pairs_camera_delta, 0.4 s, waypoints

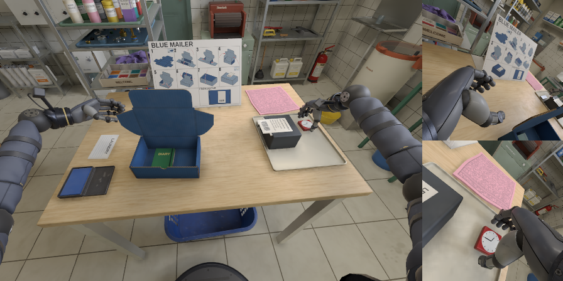R 415 -81 749, 0 67 74, -17 -73 66, 73, tips 16 3 124, 21 91 125, 4 92 125, -12 92 122, -28 93 108. L -343 -101 630, 94 23 25, -1 74 -67, 56, tips 15 -11 124, 21 -82 126, 4 -82 125, -13 -82 122, -27 -85 109. Base. Camera 534, 0 -67 -74

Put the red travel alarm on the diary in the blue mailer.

R: position x=+0 y=+9 z=+10 rotation rx=+0.0 ry=+0.0 rz=-0.1 grip=+1 thumb thumb_x=+0 thumb_y=-1 thumb_z=+0 index index_x=+0 index_y=+0 index_z=+0 middle middle_x=+0 middle_y=+0 middle_z=+0 ring ring_x=+0 ring_y=+0 ring_z=+0 little little_x=+0 little_y=+0 little_z=+0 | L: position x=+0 y=+0 z=+0 grip=+1 thumb thumb_x=+0 thumb_y=+0 thumb_z=+0 index index_x=+0 index_y=+0 index_z=+0 middle middle_x=+0 middle_y=+0 middle_z=+0 ring ring_x=+0 ring_y=+0 ring_z=+0 little little_x=+0 little_y=+0 little_z=+0 | base forward=+0 left=+0 turn_left=+0.0
